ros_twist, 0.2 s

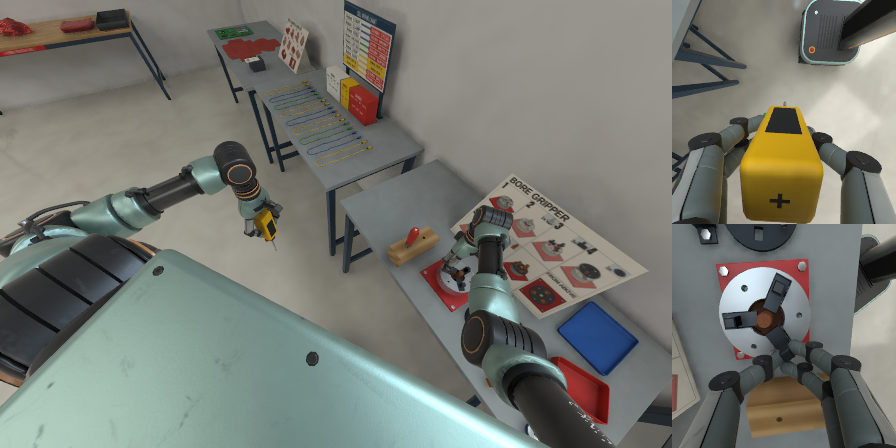R 573 -191 113, -9 1 -100, -80 60 7, 0, tips 0 -9 145, 12 13 147, -12 3 144. L 353 373 279, 0 -1 -100, -100 0 0, 36, tips 0 26 145, 12 -27 146, -12 -27 146. Base. Camera 119 32 829, 50 24 -83, 43 -90 0

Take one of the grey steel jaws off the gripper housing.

right_twist: {linear: {x: -0.012, y: -0.001, z: 0.077}, angular: {x: 0.00, y: -0.01, z: -0.04}}
right_gripper: {position: 0.000}
right_thumb: {thumb_x: 0.000, thumb_y: 0.012, thumb_z: -0.009}
right_index: {index_x: 0.000, index_y: -0.012, index_z: -0.008}
right_middle: {middle_x: 0.000, middle_y: -0.015, middle_z: -0.004}
left_twist: {linear: {x: 0.000, y: 0.000, z: 0.000}, angular: {x: 0.00, y: 0.00, z: 0.00}}
left_gripper: {position: 0.021}
left_thumb: {thumb_x: 0.000, thumb_y: 0.000, thumb_z: 0.000}
left_index: {index_x: 0.000, index_y: 0.000, index_z: 0.000}
left_middle: {middle_x: 0.000, middle_y: 0.000, middle_z: 0.000}
cmd_vel: {linear: {x: 0.000, y: 0.000}, angular: {z: 0.00}}
